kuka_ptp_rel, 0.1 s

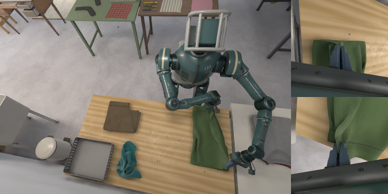R joints 72 -15 -103 97 -115 77 -96, 231 183 878, 6 16 -99, 53 -84 -11, 3. L joints 65 44 -69 65 93 -55 3, 640 265 923, 40 -43 -81, -23 -90 36, 2. Torso joints 438. Base. Camera 715 -148 2035, -41 -17 -90, -15 98 -11

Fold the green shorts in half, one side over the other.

R: PTP_REL {A1 0.53, A2 0.79, A3 0.70, A4 1.32, A5 0.55, A6 0.60, A7 0.91}
R: GRIP(0.1)
L: PTP_REL {A1 1.19, A2 0.03, A3 -0.40, A4 2.00, A5 -1.67, A6 -0.74, A7 2.68}
L: GRIP(0.0)
